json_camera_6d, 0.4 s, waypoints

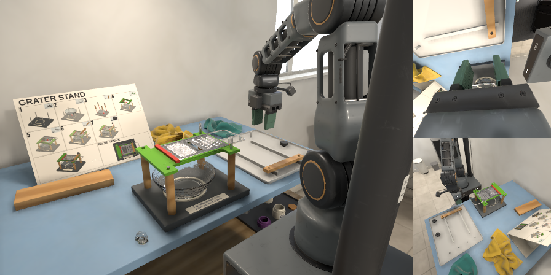R 182 -48 868, 2 93 37, 57 29 -77, 42. Base. Camera 1305, -2 -93 -36
{"arm": {"position": [0.182, -0.048, 0.868], "rotation": [0.824, -0.221, 0.522, 0.566, 0.293, -0.770], "gripper": 0.042}, "base": [0.000, 0.000, 0.000]}

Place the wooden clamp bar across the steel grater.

{"arm": {"position": [0.301, 0.036, 0.947], "rotation": [0.821, -0.226, 0.524, 0.570, 0.291, -0.769], "gripper": 0.042}, "base": [0.000, 0.000, 0.000]}
